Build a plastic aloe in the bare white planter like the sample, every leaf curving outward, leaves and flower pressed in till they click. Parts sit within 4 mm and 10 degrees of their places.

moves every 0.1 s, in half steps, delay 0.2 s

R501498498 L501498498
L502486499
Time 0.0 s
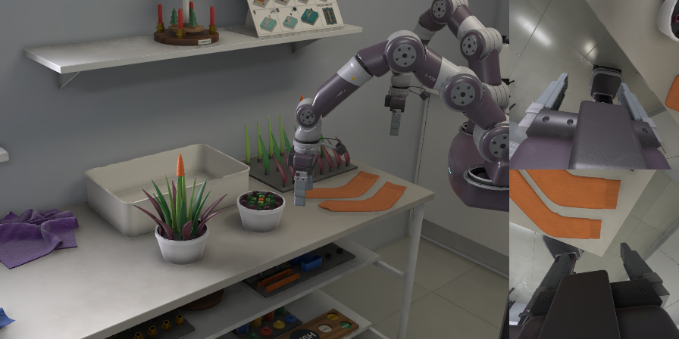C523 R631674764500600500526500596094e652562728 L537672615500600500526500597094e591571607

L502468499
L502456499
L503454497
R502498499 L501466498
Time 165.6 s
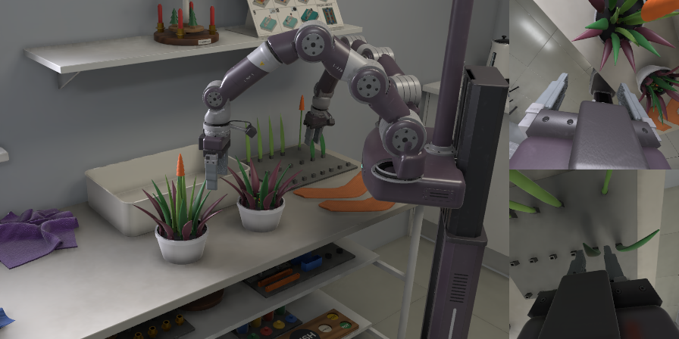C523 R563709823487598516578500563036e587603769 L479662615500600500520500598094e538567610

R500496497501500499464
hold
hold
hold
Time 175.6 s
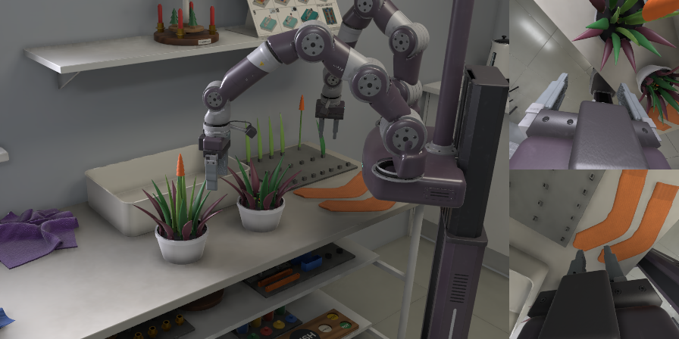C523 R572675753501598520600500491036e591557720 L479662614500600500520500598094e538567610

R530498611503464500500
R525498608504466498500
R518498610504464498500
R514496614503464500500
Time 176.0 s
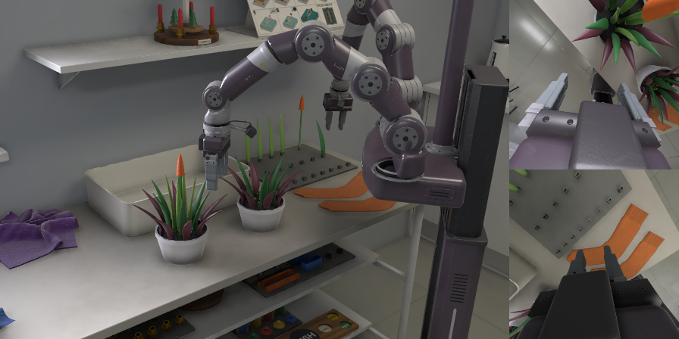C523 R578676776496598520598500519036e593557738 L479662615500600500520500598094e538567610

R512500616501464501500
R511506614501464499500
R507512616501464499500
R505518614503466500500
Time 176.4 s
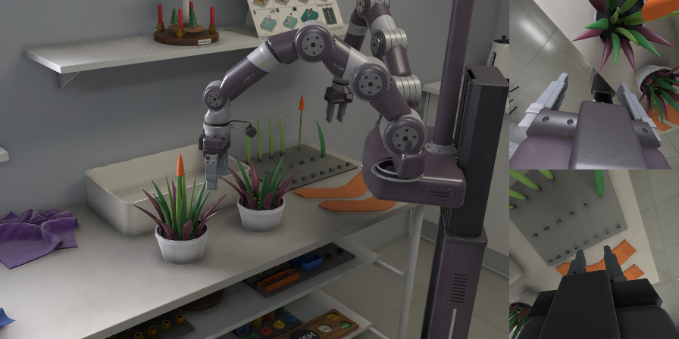C523 R580676801491598518589500545036e597565751 L480662615500600500520500598094e538567610

R502530603503474500500
R497544582501484501500
R493542554501492501500
R495534526503496500500
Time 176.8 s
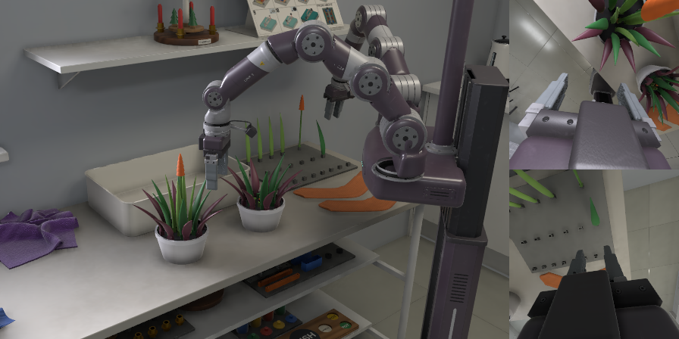C523 R580683823487598515579501561036e599580764 L480662615500600500520500598094e538567610

R496520507
hold
R501500499
hold
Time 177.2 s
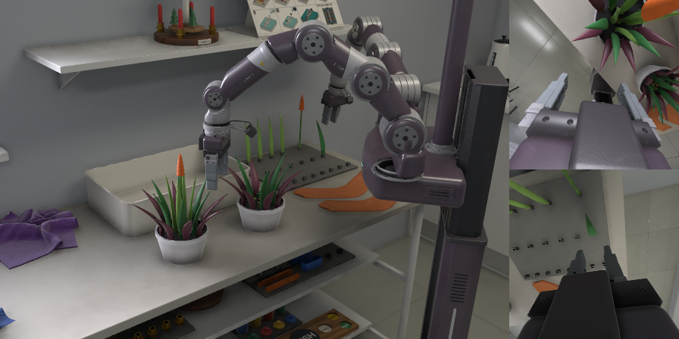C523 R579688827487598516578500563036e598586767 L479662615500600500520500598094e538567609

hold
hold
hold
hold
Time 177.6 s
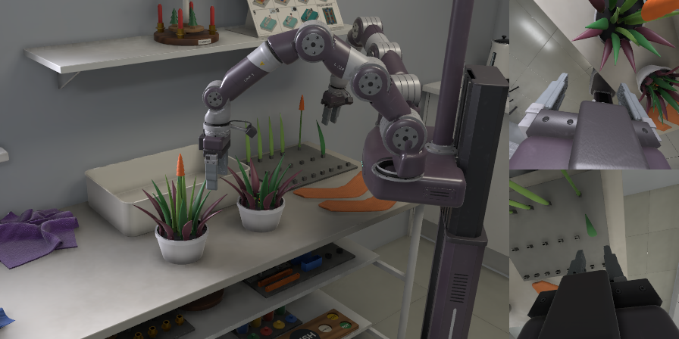C523 R579688827487598516578500563036e598586767 L480662615500600500520500598094e538567610

hold
R501496496
hold
R501496496
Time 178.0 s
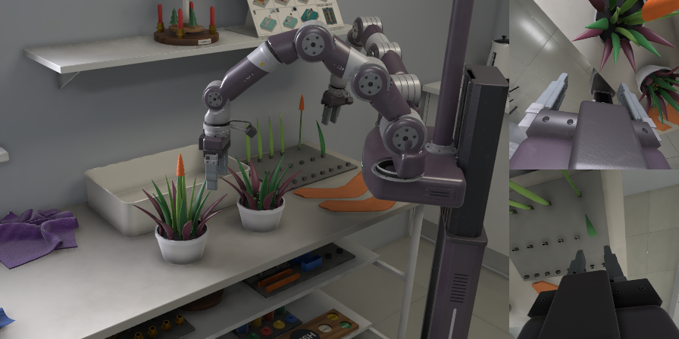C523 R579688827487598516578500563036e598586767 L480662615500600500520500598094e538567610

R501498496
hold
R501500499
R500510500
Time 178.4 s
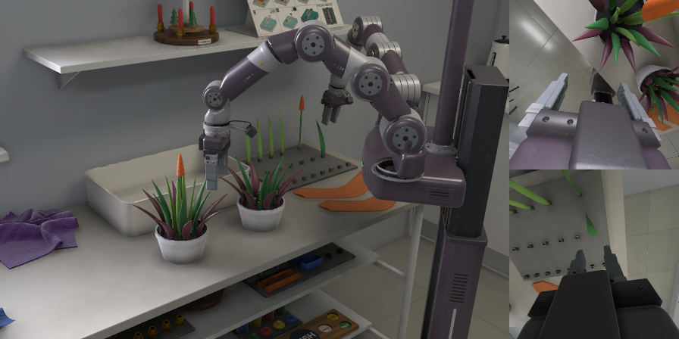C523 R579688826487598516578500563036e598586767 L480662615500600500520500598094e538567610

R496524504
R490546510
R488564516501500501500
R486568517
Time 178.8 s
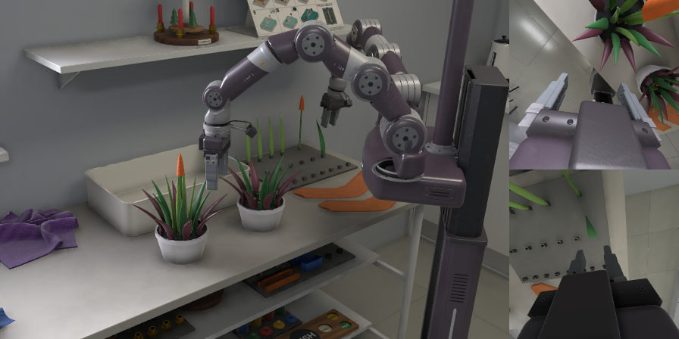C523 R578694828487598516578500563036e597592769 L480662615500600500520500598094e538567610

R486562515
R492542509
R496522504
hold
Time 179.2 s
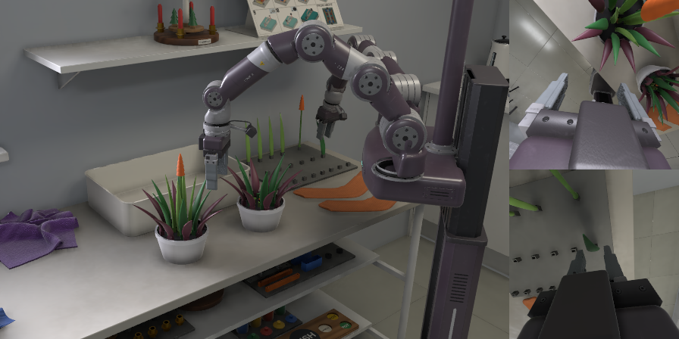C523 R575708832487598516578500563036e595605773 L479662615500600500520500598094e538567610

R501500499
hold
R501498499500502500464
R501496499
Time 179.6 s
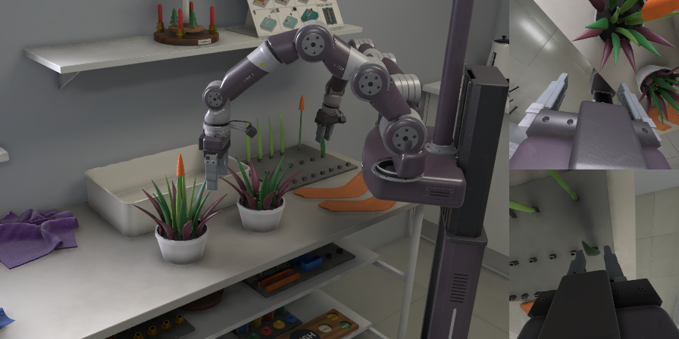C523 R575709832487598516578500563036e595606773 L480662615500600500520500598094e538567610

hold
hold
hold
R503492497503498503500
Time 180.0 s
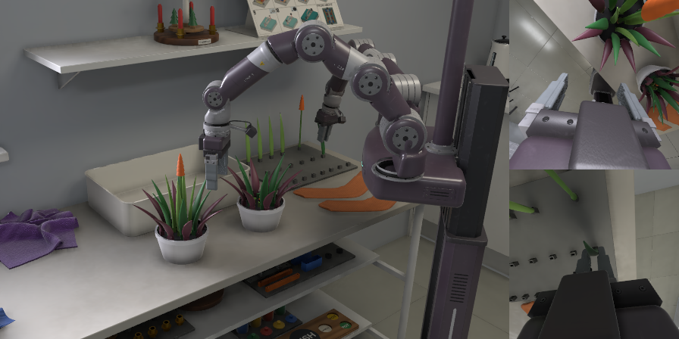C523 R575709832487598516578500562016e594606773 L480662615500600500520500598094e538567610

R503488497
R503480497501500501500
R503474497
R501470499
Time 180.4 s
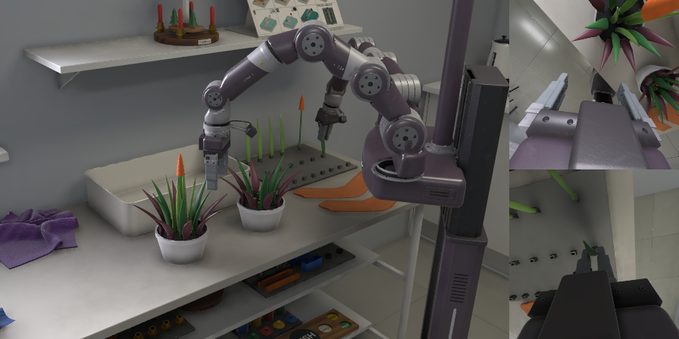C523 R575707832486597518578500563016e595604773 L480662615500600500520500598094e538567610

R501468499
R500474497
R501482496
R501488499
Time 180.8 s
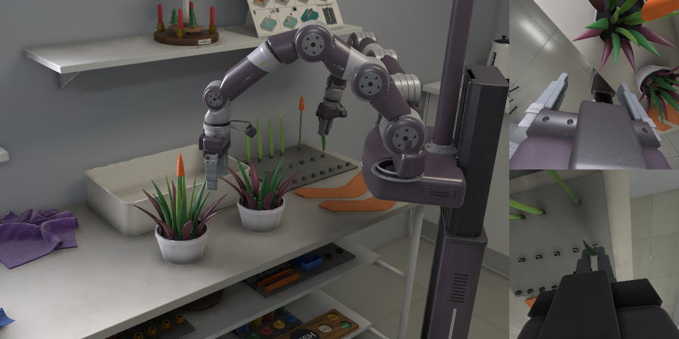C523 R575701832486597518578500563016e595599772 L480662615500600500520500598094e538567610

R501494499
hold
hold
R500482494
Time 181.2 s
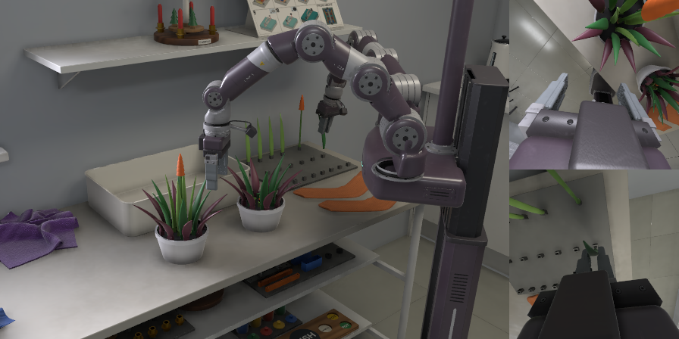C523 R575700832486597517578500563016e595598771 L480662615500600500520500598094e538567610

R497466486
R482458458500502500500
R467454430500506500500
R456458407500508500500
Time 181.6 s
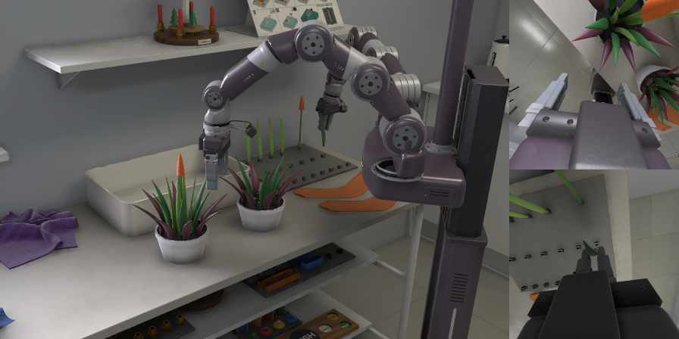C523 R574696830486597518578500562016e595595770 L480662615500600500520500598094e538567610

R450464393500510500500
R448472388497512500500
R448476388497514500500
R447480390497514500500
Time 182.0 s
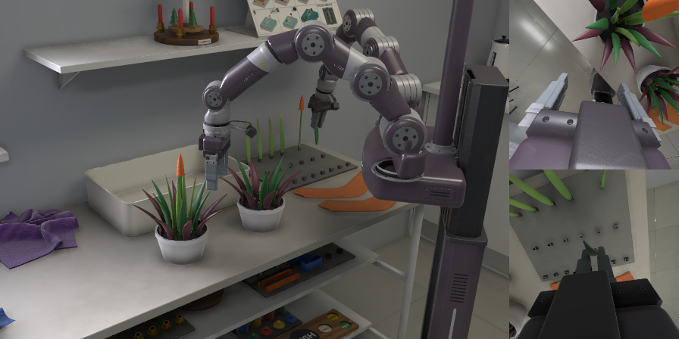C523 R562687806488597520583499555016e587576757 L479662615500600500520500598094e538567610

R447480387497514500500
R447480387499512501500
R445480386499512501500
R447480384497514500500
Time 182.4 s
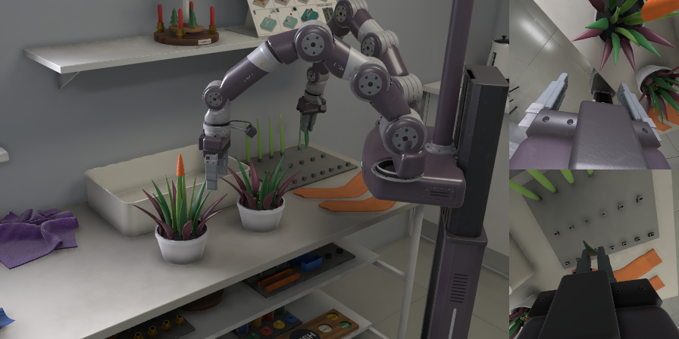C523 R551683783490597521588499547016e578567743 L479662615500600500520500598094e538567610

R447482384497514500500
R448482386497514500500
R450482387500514500500
R448484386500512500500e468488429 Le497504500
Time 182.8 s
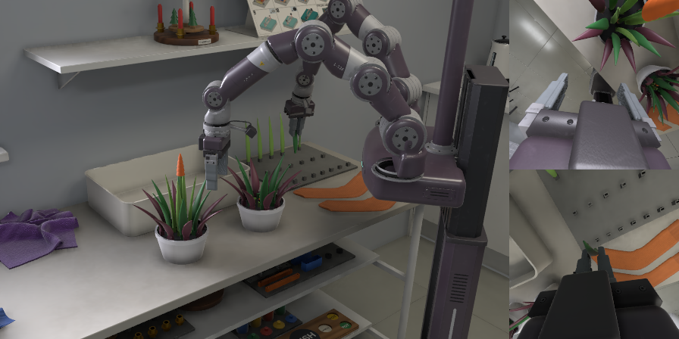C523 R540679762492597521592499538016e573564730 L479662615500600500520500598094e538567610

R448484386497512500500
R450482387497514500500
R448484386497514500500
R447486387497514500500
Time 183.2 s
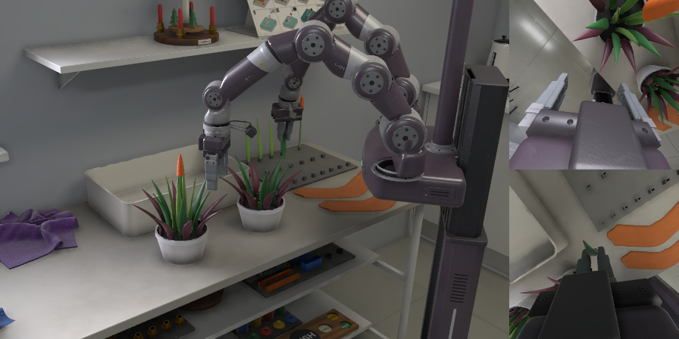C523 R529675738494597523596499529016e567561714 L479662614500600500520500598094e538567610

R447490387499514501500
R448498388499512501500
R453510395497510500500
R463528419497506500500
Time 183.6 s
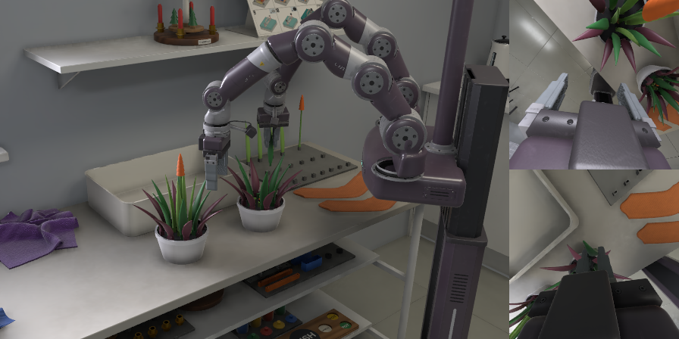C523 R515673711497597523598499517016e560563696 L479662614500600500520500598094e538567610

R477542448
R491544475
R498536493
R501520499
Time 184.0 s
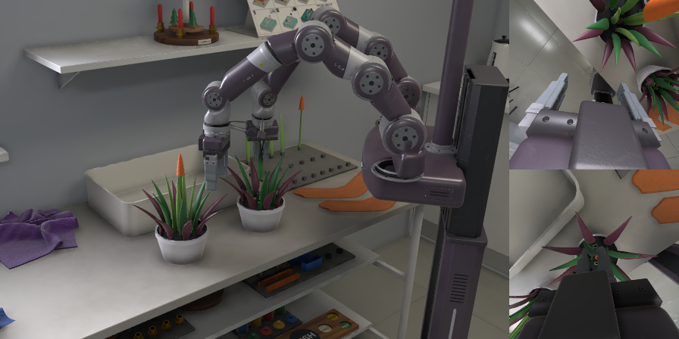C523 R509680698498597522599499515017e554571689 L479662614500600500520500598094e538567610

R503508500
hold
hold
hold
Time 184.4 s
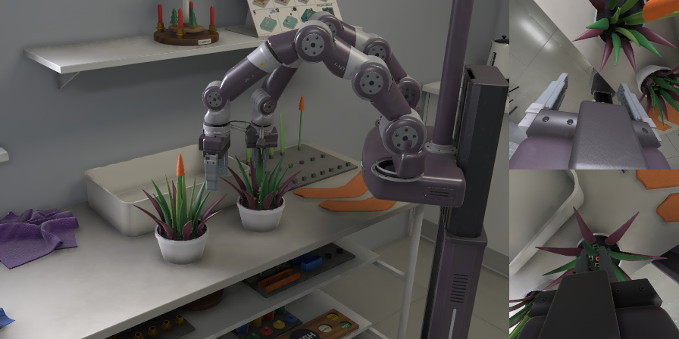C523 R509683698498597522599499515020e553573689 L479662614500600500520500598094e538567610

hold
hold
R503498503
R503500506
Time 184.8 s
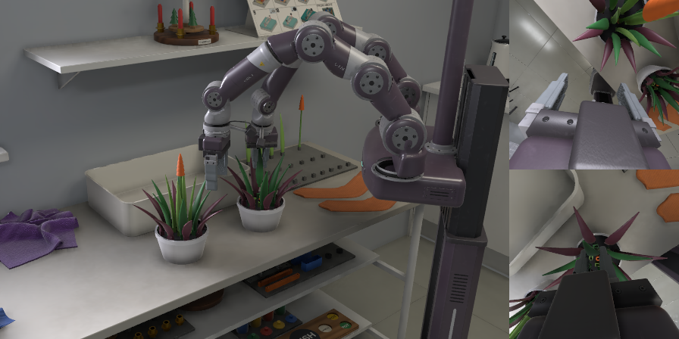C523 R509683698498598522599499515022e553573689 L479662614500600500520500598094e538567610

hold
hold
hold
R501512501500502500500
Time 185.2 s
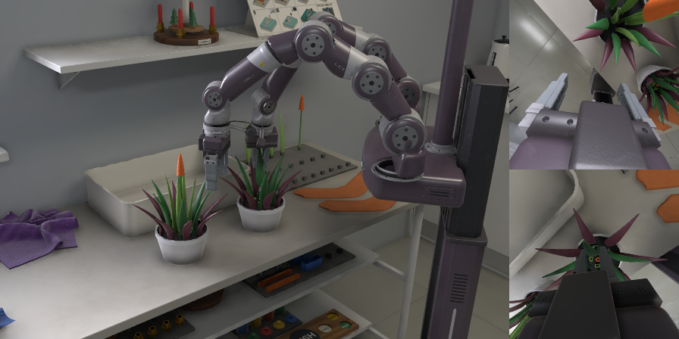C523 R509684699498598522599499515022e552573690 L479662614500600500520500598094e538567610

R501526501
R501532501
R501528501
R501520501
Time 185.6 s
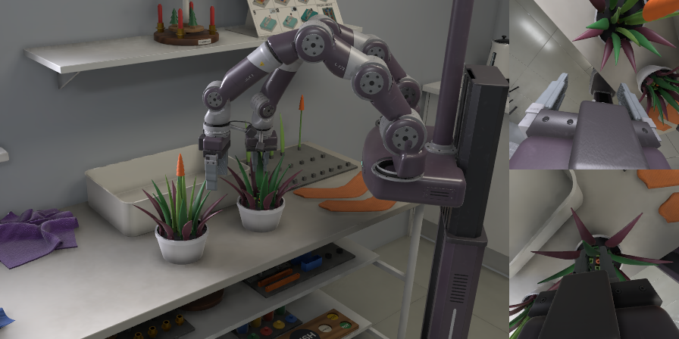C523 R509688699498597522599499514022e550576689 L479662614500600500520500598094e538567610

R503518500
hold
hold
hold
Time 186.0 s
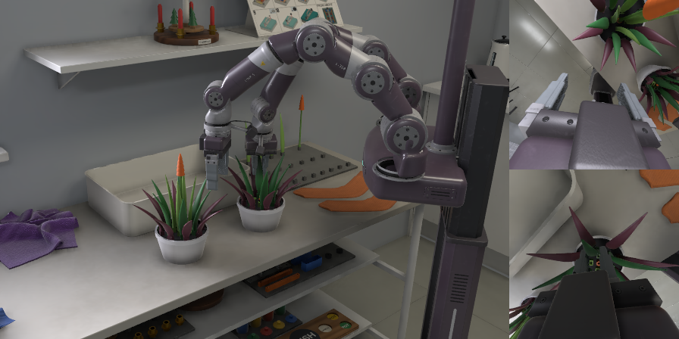C523 R509689699497597523599499514022e549578689 L480662614500600500520500598094e538567610

hold
R503502500
R503486500
R503468500
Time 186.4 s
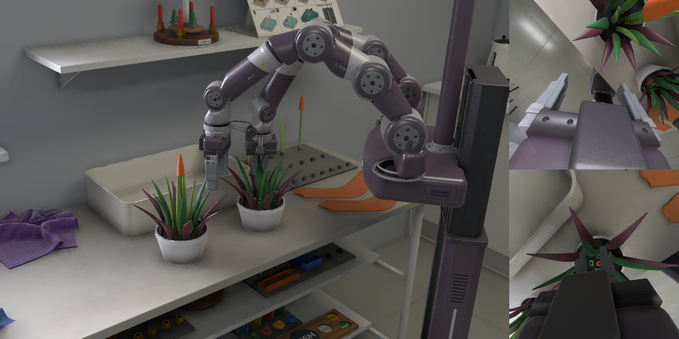C523 R509689699498597523599499514022e549578689 L480662614500600500520500598094e538567610

R506460500
R506474500
hold
R500498500
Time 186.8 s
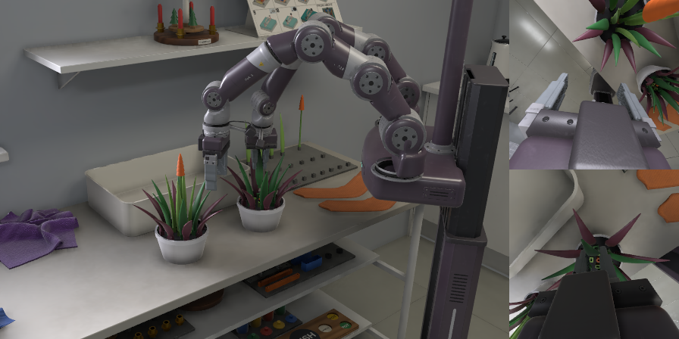C523 R509684699498598522599499514022e552574690 L479662614500600500520500598094e538567610

hold
hold
hold
R503512500
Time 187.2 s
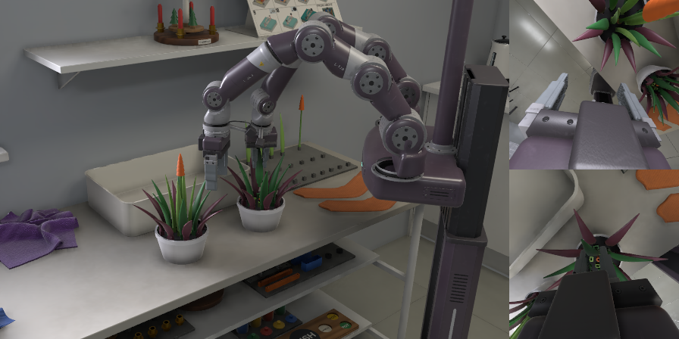C523 R509684699498598522599499514022e552573690 L479662614500600500520500598094e538567610

R501524499500498503500
R501526499
R503522500
R503516500
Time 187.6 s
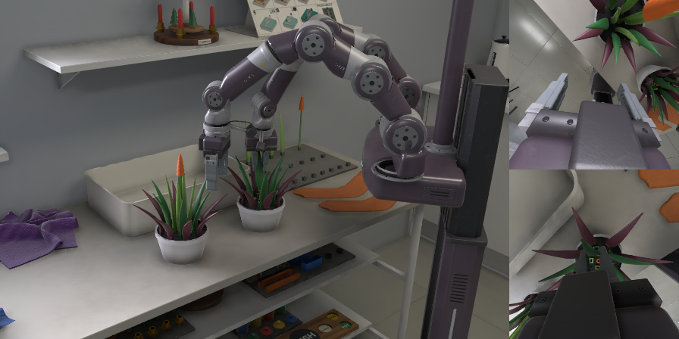C523 R509688698497597522599500515022e551576689 L479662614500600500520500598094e538567610

R503512500
R503510500
R501512501
R500506503
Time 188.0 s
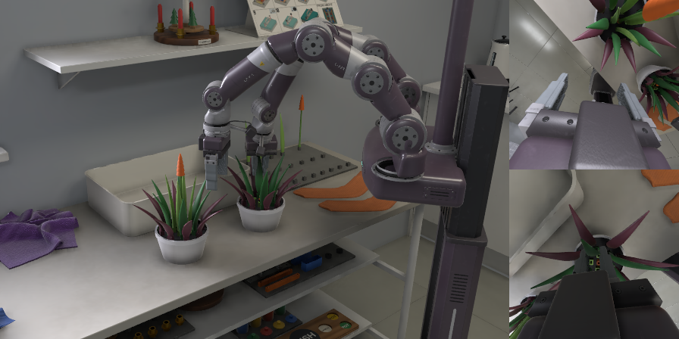C523 R509691698497597522599500515022e550578689 L480662614500600500520500598094e538567610

R501500501
hold
hold
R501504501
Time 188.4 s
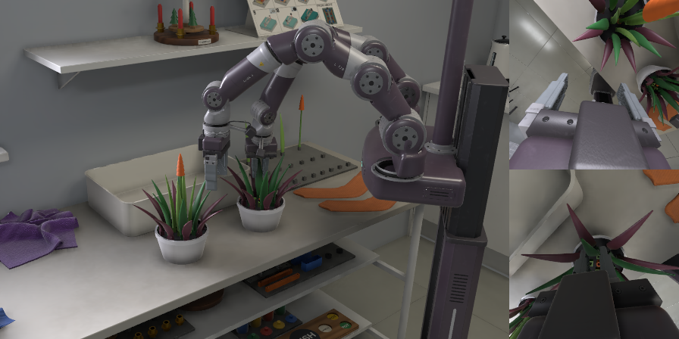C523 R509692699497597522599500515022e549579689 L479662614500600500520500598094e538567610

R501512501
R501514501
R501516501
R501518501
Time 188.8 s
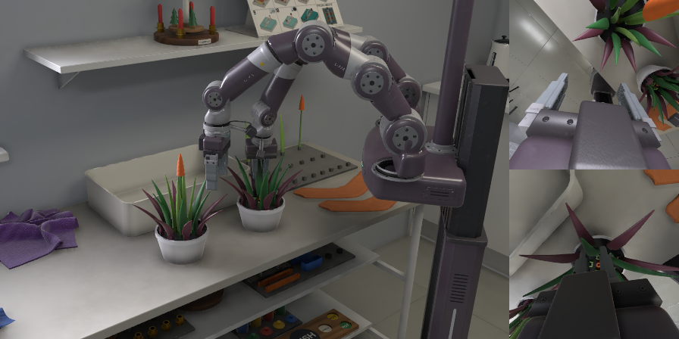C523 R509693698497597523599500515022e549579689 L480662614500600500520500598094e538567610

hold
hold
hold
R501508501
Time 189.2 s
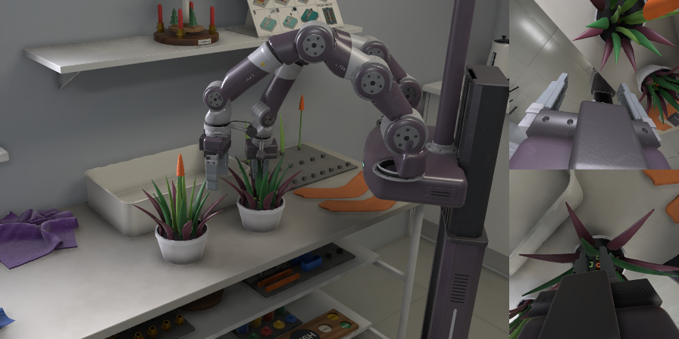C523 R509693698497597523599500515022e548580689 L480662614500600500520500598094e538567610

R501500501497500500511
hold
R501498501
hold
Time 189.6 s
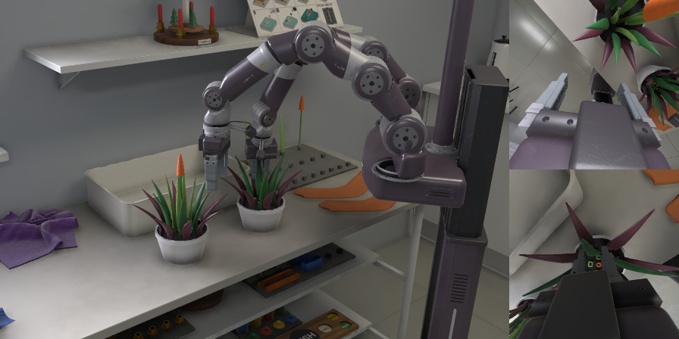C523 R508693698497597522599500515033e549580689 L479662614500600500520500598094e538567610

R506494500
R503484500
R502470504
R499458521
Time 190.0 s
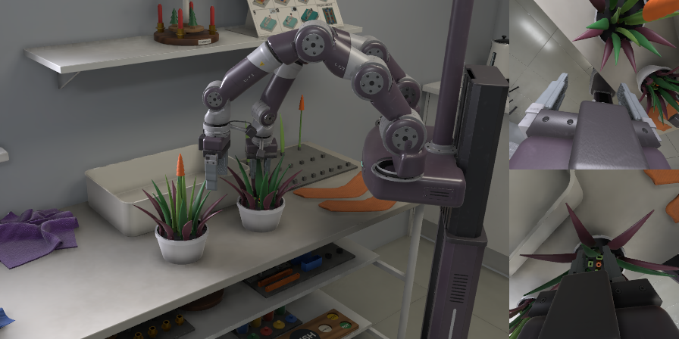C523 R509691698497598522599500515033e549578689 L479662614500600500520500598094e538567610

R496452545503498500500
R497460579507490501500
R494468606509484503500
R490478619510484501500
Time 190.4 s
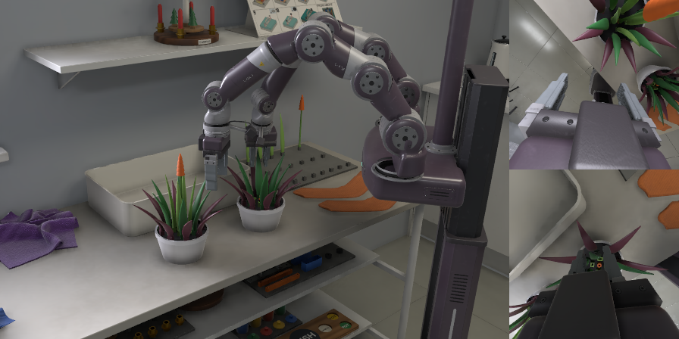C523 R508682708495597524598500518033e553572695 L479662614500600500520500598094e538567610

R491486623511482502500
R497490623511482502500
R504490624513482504500
R512490621511482505500
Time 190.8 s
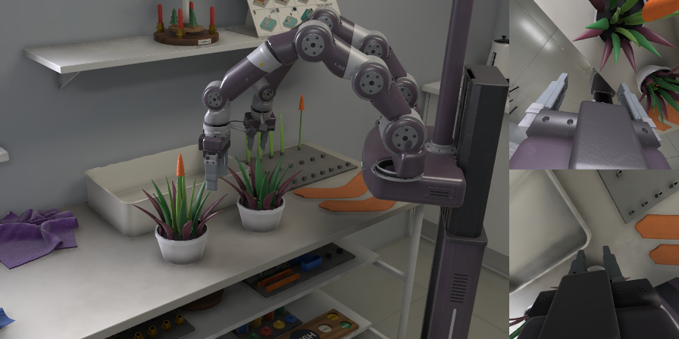C523 R506679735491595529595500531033e555571708 L479662614500600500520500598094e538567610

R521490621511480505500
R528490619511480505500
R532490618511482505500
R539490616511482505500
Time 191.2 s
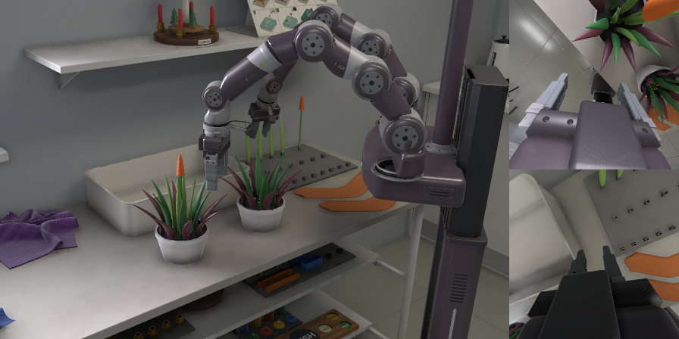C523 R510677761483592534590500545033e560571722 L479662615500600500520500598094e538567610

R542492613510482507500
R541496615510482507500
R533504614509482505500
R517516598507488504500
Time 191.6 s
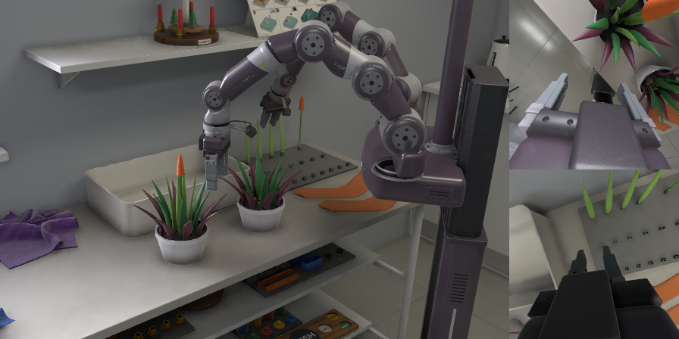C523 R519676786474589538583501556033e567572736 L480662615500600500520500598094e538567610

R501524583506492503500
R494522562504494501500
R489518539501498501500
R489512520
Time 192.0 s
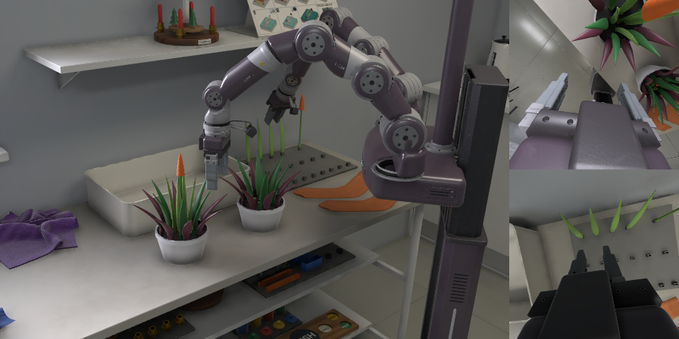C523 R520681803469587539578499562033e568578747 L479662615500600500520500598094e538567610

R495504509
hold
hold
hold
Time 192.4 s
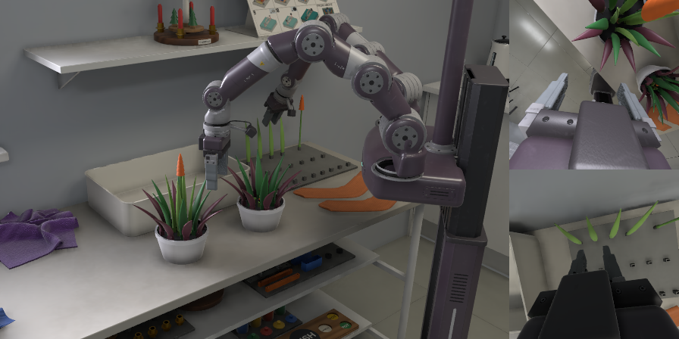C523 R519683806469587539578500562033e567582749 L480662615500600500520500598094e538567610

hold
hold
R501496496
hold
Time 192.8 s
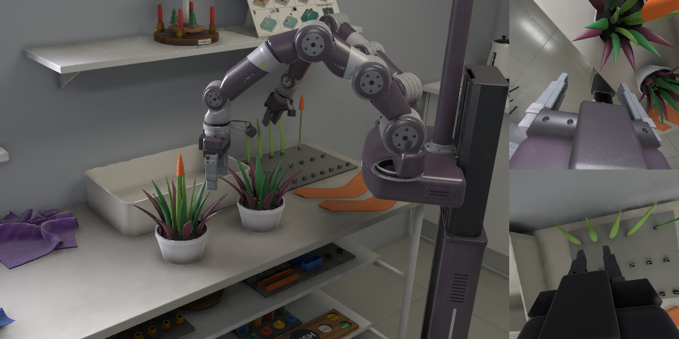C523 R519683806469587539578500562033e567582749 L479662615500600500520500598094e538567610

R500498497
hold
hold
R492508509
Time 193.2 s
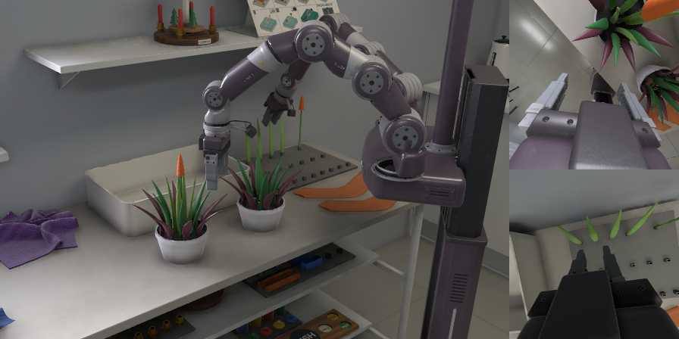C523 R519683806469587539578500562033e567582749 L479662615500600500520500598094e538567610

R482522522
R470542538
R463554548
R472546539
